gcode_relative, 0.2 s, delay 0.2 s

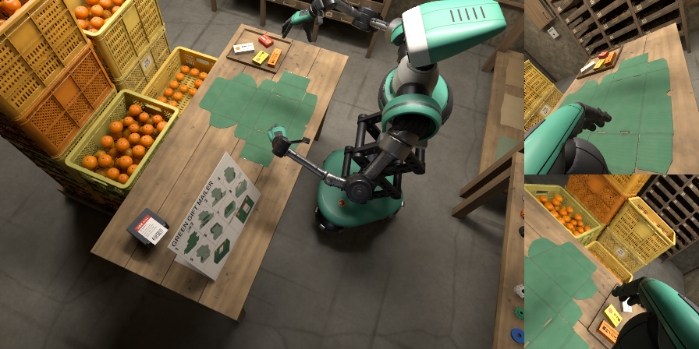R 512 -207 339, 0 0 -100, 100 0 0, 96, tips 15 -12 123, 21 106 124, 4 106 125, -13 107 122, -28 104 102. L 477 208 126, -6 -18 -98, -40 90 -15, 96, tips 15 12 123, 21 -106 124, 4 -106 125, -12 -107 122, -28 -104 102. Base. Camera 380 1030 1409, 10 -45 -89, -97 -24 1

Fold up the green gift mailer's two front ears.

T2 G91 G1 X-1.8 Y-2.9 Z-5.1 A-4.2 B-3.8 C-2.0 S96.0
